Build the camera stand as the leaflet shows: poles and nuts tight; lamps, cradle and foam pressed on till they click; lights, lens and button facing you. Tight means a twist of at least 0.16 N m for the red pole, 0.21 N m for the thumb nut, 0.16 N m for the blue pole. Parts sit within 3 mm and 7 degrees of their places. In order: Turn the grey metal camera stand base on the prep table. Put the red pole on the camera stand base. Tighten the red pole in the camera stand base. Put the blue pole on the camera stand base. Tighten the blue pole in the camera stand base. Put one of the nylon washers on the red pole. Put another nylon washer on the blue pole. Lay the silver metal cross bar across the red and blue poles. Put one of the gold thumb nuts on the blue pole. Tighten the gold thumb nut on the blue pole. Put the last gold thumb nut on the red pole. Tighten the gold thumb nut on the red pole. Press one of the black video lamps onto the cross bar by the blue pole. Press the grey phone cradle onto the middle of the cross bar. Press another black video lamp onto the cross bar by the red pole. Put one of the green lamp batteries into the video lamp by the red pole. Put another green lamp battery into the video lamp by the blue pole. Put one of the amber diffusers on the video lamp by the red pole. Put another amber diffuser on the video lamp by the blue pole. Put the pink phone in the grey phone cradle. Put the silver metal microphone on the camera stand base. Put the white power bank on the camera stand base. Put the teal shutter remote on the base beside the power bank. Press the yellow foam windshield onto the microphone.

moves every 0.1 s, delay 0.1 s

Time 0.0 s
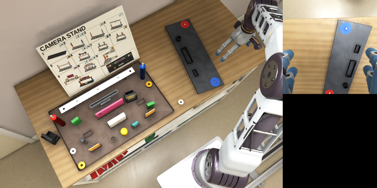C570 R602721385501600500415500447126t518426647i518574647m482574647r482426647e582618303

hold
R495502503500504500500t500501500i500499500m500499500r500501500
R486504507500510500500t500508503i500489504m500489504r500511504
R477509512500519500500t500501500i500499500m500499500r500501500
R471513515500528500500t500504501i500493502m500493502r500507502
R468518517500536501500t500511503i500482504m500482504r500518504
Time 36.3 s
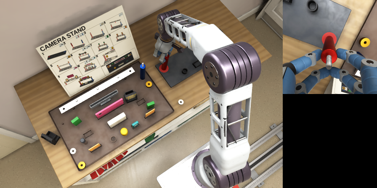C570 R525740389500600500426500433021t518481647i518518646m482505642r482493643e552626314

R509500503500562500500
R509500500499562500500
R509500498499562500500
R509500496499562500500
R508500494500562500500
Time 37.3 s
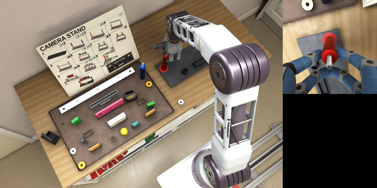C570 R533740386500600500488500599021t517481646i518518647m482505642r482493643e556624312

R496500490500562500500
R494500491500561500500
R492500493499561500500t501513495i499480492
R491500494499562500500
R490500496500562500500
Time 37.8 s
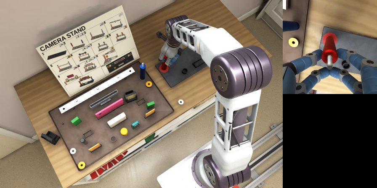C570 R531740382500600500583500556021t518482646i518519647m482505642r482493643e555622309

R489500498500561500500
R489500500500561501500
R490500502500562501500
R491500504500560500500
R493500505500551500500
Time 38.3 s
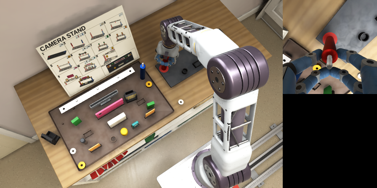C570 R526740381500600500588500453021t518481647i518519647m482505642r482493643e553623309

R495500504500539500500
R497500502500522500500
R499500501
hold
hold
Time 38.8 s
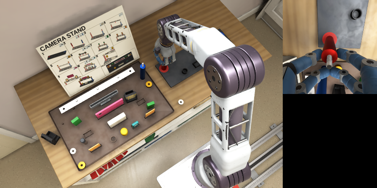C570 R524740383500600500557500418021t518481647i518519647m482505642r482493643e552624310

R500500500500501500500t500507498i499490497m500497499r500503499
R500500500500502500500t500499500i500499500m500499500r500501500
Ri500501500m500501500r500499500
R500500500500497500500
R501499499500487500500t500500499i500501500m500501500r500499500
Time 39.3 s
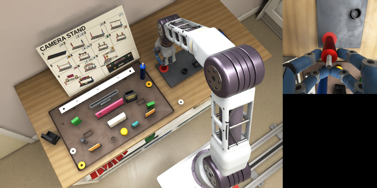C570 R524740383500600500557500418025t518479647i518520647m482507643r482492643e552624310

R502497497500475501500t500499500i500501500m500501500r500499500
R505497496500460501500t500495500i500504500m500505501r500495501
R507499496501448500500t500494500i500506499m500513502r500488502
R509501497501442500500t500496500m500515503r500487503
R509500498500440500500t500499500i500502500m500512503r500489502
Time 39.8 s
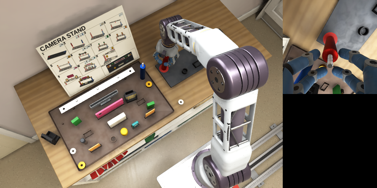C570 R527739381500600500597500477035t518474647i518526646m482517645r482482645e554622308

R509500501500440500500t500501500m500508502r500493501
R509500502501440500500i500499500r500496501
R508500504501440500500i500499500
R507500505500439499500
R506500507500439499500
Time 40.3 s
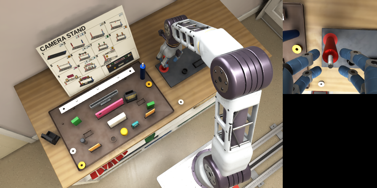C570 R531739383500600500567500574035t518475647i518525647m482524647r482475647e555622309

R504500508500440500500
R502500509500440500500
R500500509500440500500
R498500509500440500500
R497500509501442500500
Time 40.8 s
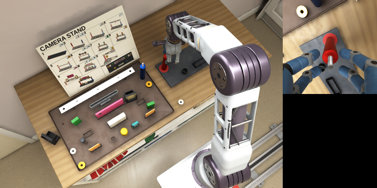C570 R532739387500600500468500595034t518475647i518525647m482524647r482475647e555624312

R496502506501450500500
R496503504500462500500
R497503503500479500500
R499501501500492500500
hold
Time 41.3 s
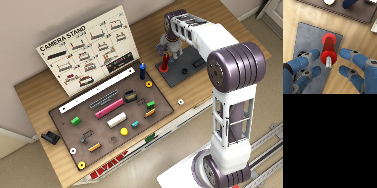C570 R531740389500600500422500563034t518475647i518525647m482524647r482475647e554625314

hold
R502500500500502500500t500502500i500498500m500498500r500502500
R504500500500503500500t500505500i500495500m500495500r500506500
R503500500500504500500t500508500i500492500m500491500r500509500
R501500500500504500500t500505500i500490500m500495500r500505500
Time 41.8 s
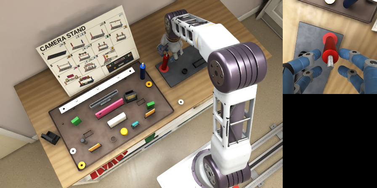C570 R532740389500600500424500565026t518479647i518522647m482520647r482480647e555625314

R501500500500505500500t500505500i500501500m500495500r500506500
R502500499500509500500t500505498i500492497m500493497r500507497
R503500497500524500500t500517493i500476489m500478490r500522490
R503500495500539500500t500525487i500461479m500467481r500533480
R503500494500547500500t500528485i500459476m500469481r500531480
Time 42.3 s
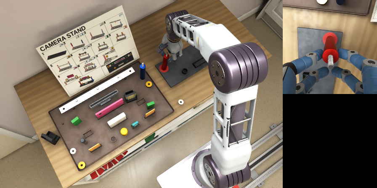C570 R533740388500600500450500586021t518483646i518520646m482505642r482495642e555624313

R502499493500549500500t500529485i500459476r500527483
R501499493500549500500i500459477m500474484r500526484
R500499493500548501500i500460477
R499499494500542501500t501528485m500475484
R499499496500535500500t501527486i500461479m500475485r500525485
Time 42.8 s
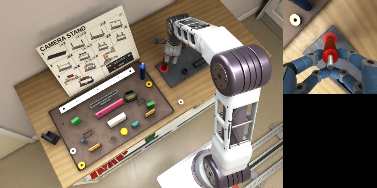C570 R533740384500600500530500596020t518483646i518519646m482505642r482495642e556623310

R499499497500530500500
R498499497500529500500i500462479m500476485r500524485
R498499497500530500500
R498499498500529500500t500527487i500463480m500477486
R498499499500522500500t500526487r500523486
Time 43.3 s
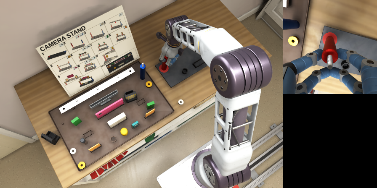C570 R532740382500600500573500568020t518483646i518518646m482505642r482495642e555622309

R499499500500515500500i500464481
R501500501500493500500
R502500501
hold
hold
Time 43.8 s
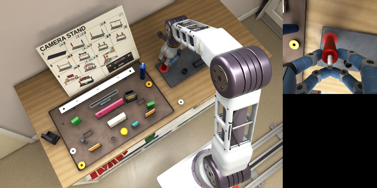C570 R531740382500600500574500568020t518483646i518519646m482505642r482495642e555622309

hold
R501499501500503500500t500529485i500461478m500475484r500526483
R500499501500508500500i500460477m500474483
R499499500500516500500
R498499499501524500500
R497499499501529500500
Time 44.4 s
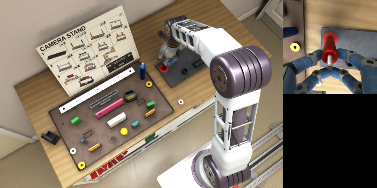C570 R531740382500600500583500556020t517482646i518518646m482505642r482495642e555622309

R501500501500493500500
hold
hold
R500500501500500500500
hold
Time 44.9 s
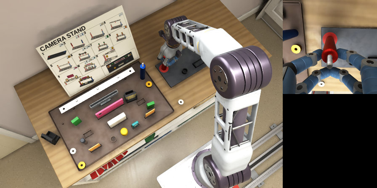C570 R531740382500600500582500557020t518483646i518518646m482505642r482495642e555622309

R500500500
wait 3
Rt500523490i499469485m500480488r500521488
Rt500508497i500488496m500493496r500508496
Rt500499500i500500501m500501500r500499500
Ri500501500m500501500r500498500
Rm500501500r500498500
Rt500500499m500501500
Rt500498500i500502500m500503500r500498500
Rt500493500i500506500m500511502r500490502
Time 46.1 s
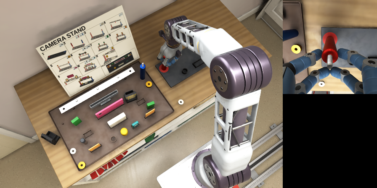C570 R531740382500600500582500557025t518480646i518521647m482508643r482492643e555622309

Rt500491500i500509499m500516503r500484503
Rt500494500i500506500m500514503r500485503
Rt500499500i500502500m500510502r500489502
Ri500499500
Rm500503501
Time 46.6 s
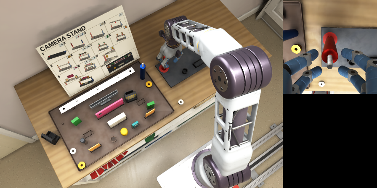C570 R531740382500600500582500557039t518473646i518528647m482525646r482475646e555622309

hold
hold
R500491501t500499500i500501500m500502500r500498500
R500481501m500502500
R499469500
R497465500500498500500t500499500
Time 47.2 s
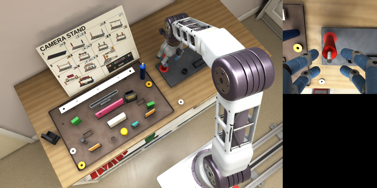C570 R531733382500600500582500557040t518472647i518528646m482528647r482472646e556620306

R491469499500490500500
R484479497500480500500
R477486496500470500500
R475489495500464500500
R473493495500460500500
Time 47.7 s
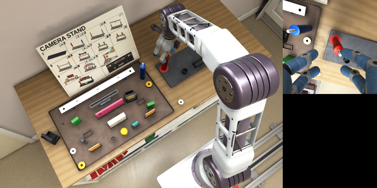C570 R522722380500600500554500584040t518472647i518528646m482528647r482472646e554618301

R473495495500459500500
R472498496500459500500
R473500495500460500500
R476502495500465501500
R479503496500472501500
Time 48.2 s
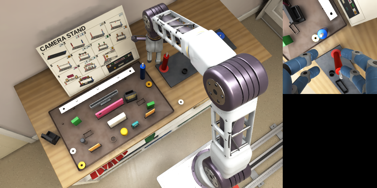C570 R509721378500600500487500599040t518472647i518528646m482528647r482472646e549620301

R484508497500482500500
R488511498500491500500
R494509499
hold
R500501500500500500500
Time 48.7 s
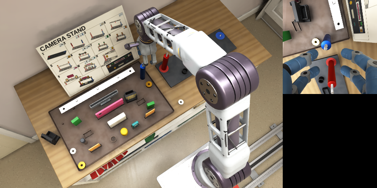C570 R504725377500600500470500596040t518472647i518528646m482528647r482472646e546621303

hold
R500501500500498500500
R501509498500489500500
R502520497500481500500
R503530497500481500500
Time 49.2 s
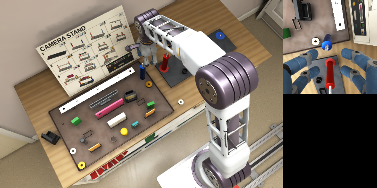C570 R504729376500600500457500590040t518472647i518528646m482528647r482472646e545622304

R502533498500487500500
R501530499500494500500
R500524500500498500500
R500513500
R500505500
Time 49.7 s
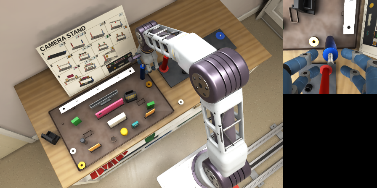C570 R504742376500600500447500585040t518472647i518528646m482528647r482472646e543625309

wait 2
Rt500502500i500499500m500498500r500501500
Rt500505500i500495500m500495500r500505500
Rt500508500i500492500m500491500r500508500
Rt500510500i500489500m500489500r500510500
Rt500510500i500489500m500489500r500511500
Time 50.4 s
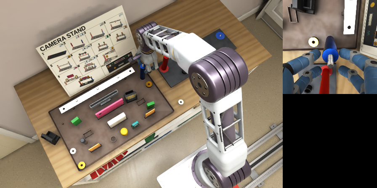C570 R504742376500600500447500585026t518479647i518522647m482520647r482479646e543625309

Rt500505499i500493498m500493498r500507498
Rt500511495i500483493m500486493r500514494
Rt500517491i500473487m500479488r500521489
R500499500t500518491i500473487m500481490
R501491500t500520491i500472487m500485493r500514493
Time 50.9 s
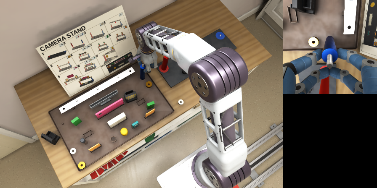C570 R504742376500600500447500585021t518482646i518519646m482505641r482494641e543625309

R502481502t500520492m500486494
R508468505500499500500r500514494
R514457509500496500500
R520445513500492500500
R523440516500488500500
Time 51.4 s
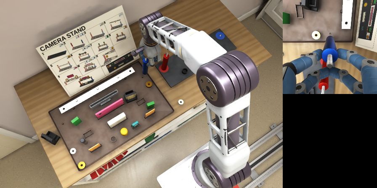C570 R510724379500600500442500582020t518482646i518519646m482505642r482494642e549621303

R526437517500484500500
R528438517500481500500
R532444520500478500500
R537454523500474500500
R544475528500469499500
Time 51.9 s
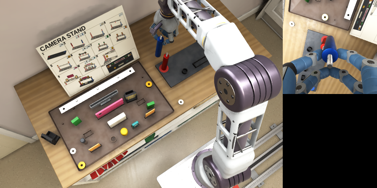C570 R525695389499600500417499556020t518482646i518519646m482505642r482494642e557618301

R551495532500464499500
R555513535500461499500
R556521535500461500500
R555527534501461500500
R555529534501461500500
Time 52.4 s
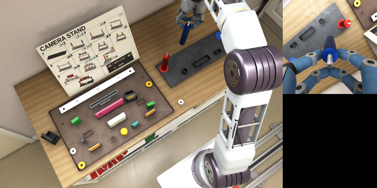C570 R553700406499600499400499493020t518482646i518519646m482505642r482494642e565623313

R555529534501461499500
R555530534501461499500
R554530533501461499500
R554530533501462499500
R553532533501463500500
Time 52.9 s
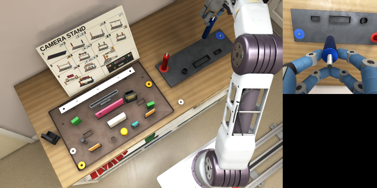C570 R581716423500600500427500431020t518482646i518519646m482505642r482494642e576636330

R552532532501466500500
R548532530500475499500
R541530526501485499500
R528527517501493499500
R515522509
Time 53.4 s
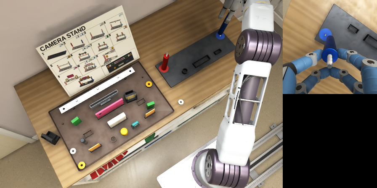C570 R604731436500600500459500409020t518482646i518519646m482505642r482494642e587654345

R504513504
R501505501500500500500
hold
hold
hold
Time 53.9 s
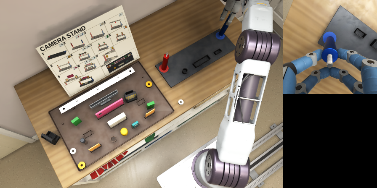C570 R605735437500600500459500409020t518482646i518519646m482505642r482494642e588656346

R499500501
R499502502500500499500
R499504502
R500504501
R500504500
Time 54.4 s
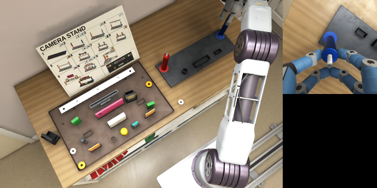C570 R605736438501600500459500409020t518482646i518519646m482505642r482494642e588657347

R500505499
R500505499
R500505500
R500504500
R500505500
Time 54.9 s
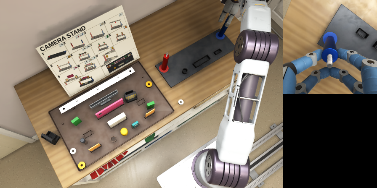C570 R605739438501600500459500409020t518483646i518519646m482505642r482494642e588658347

R500504500
R500506500
R500499500
R500499500
hold
hold
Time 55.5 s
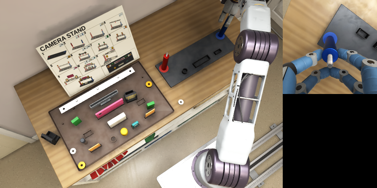C570 R605739438501600500459500409020t518483646i518519646m482505642r482494642e588657347

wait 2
R501500502500511500500t500517493i500474489m500489494r500512494
R503500504500524501500t500516493i500476490m500490495r500510495
R504500505500539501500t500515494i500477491m500492496r500509496
R506500505500550500500i500478492m500493497r500508497
R507500505500557500500t501514495i500479492r500507497
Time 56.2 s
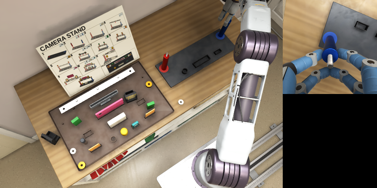C570 R606739439500600500427500432021t518482646i518519646m482505642r482494642e589660348

R508500503500558500500m500493497
R509501501500558501500m500494497r500507497
R508501500500558501500i499480492r500506497
R508501498500559500500
R507501496499559500500t500514494
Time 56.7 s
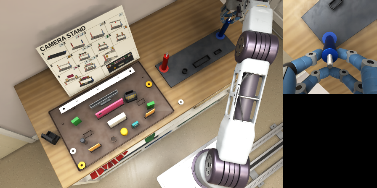C570 R610739440500600500404500527021t519482647i518519646m482505642r482494643e591662349

R506500495500559501500
R504501493500558501500i500481492
R502500492500558500500i500482493
R501500492500558500500
R499500492500559501500
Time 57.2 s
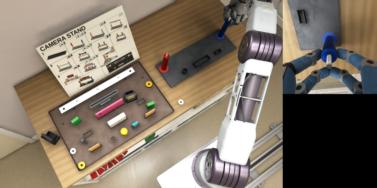C570 R614739437501600500474500597021t518481647i518518646m482505642r482493643e592658346

R497500492500559501500
R494500493500559500500
R493500494500558500500
R491500495500558500500
R490500497500558500500
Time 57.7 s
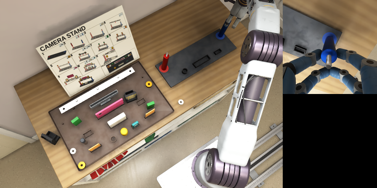C570 R613739432500600499570500572021t518481647i518518646m482505642r482493643e591653343

R489500499501559500500
R489500500501559500500
R489500502501558500500
R490500505500558500500
R491500506500558500500
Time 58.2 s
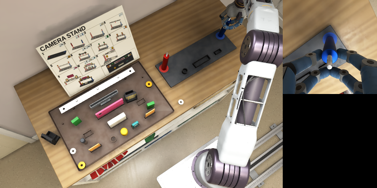C570 R608739431500600500597500477021t518482646i518519646m482505642r482493643e589651342

R492500508500558500500
R494500509501558500500
R495501509501557500500
R497500508500548500500
R499500507500536500500
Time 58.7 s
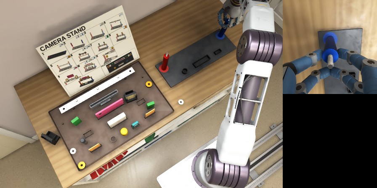C570 R604739434500600500531500405021t518483646i518520647m482505642r482493643e588654345

R500500504500520500500
R501500502501508500500
hold
hold
R501501501500501500500t500509497i499485495m500496498r500504498
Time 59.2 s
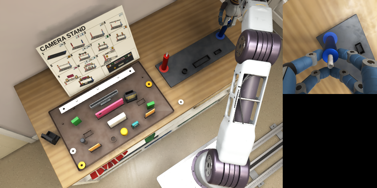C570 R604739436500600500506500400021t518483646i518520647m482505642r482493643e588655345

Rt500503499i500495498m500499499r500502499
Rt500499500i500501500m500501500r500499500
R500500500500496500500
R501499498500487500500t500499500r500499500
R501498497500475500500t500499500i500500499m500501500r500499500
